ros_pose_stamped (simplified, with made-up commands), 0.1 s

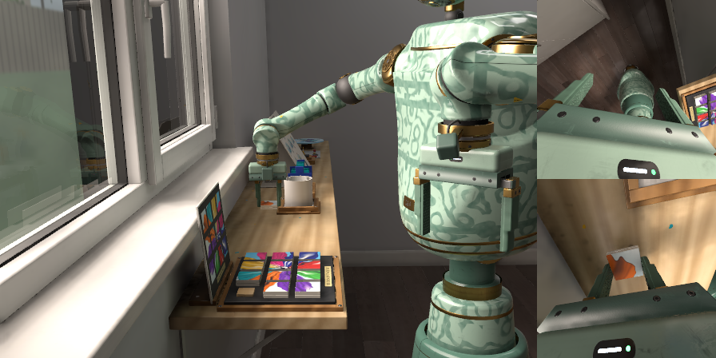R 367 -547 62, 1 -1 -100, -98 20 -1, 49. L 259 436 240, 0 0 -100, 57 -82 0, 110. Base. Camera 638 1142 480, -16 -97 -20, -98 17 -4
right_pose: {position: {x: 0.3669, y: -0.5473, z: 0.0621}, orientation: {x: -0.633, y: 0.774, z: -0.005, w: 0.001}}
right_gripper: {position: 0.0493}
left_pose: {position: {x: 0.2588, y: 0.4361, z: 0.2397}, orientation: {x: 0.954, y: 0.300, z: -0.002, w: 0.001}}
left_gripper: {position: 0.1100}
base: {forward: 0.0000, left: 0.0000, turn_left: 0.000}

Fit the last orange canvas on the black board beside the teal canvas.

right_pose: {position: {x: 0.3709, y: -0.5111, z: 0.1039}, orientation: {x: -0.705, y: 0.709, z: 0.001, w: 0.001}}
right_gripper: {position: 0.0395}
left_pose: {position: {x: 0.2586, y: 0.4364, z: 0.2396}, orientation: {x: 0.954, y: 0.300, z: -0.002, w: 0.001}}
base: {forward: 0.0000, left: 0.0001, turn_left: 0.000}
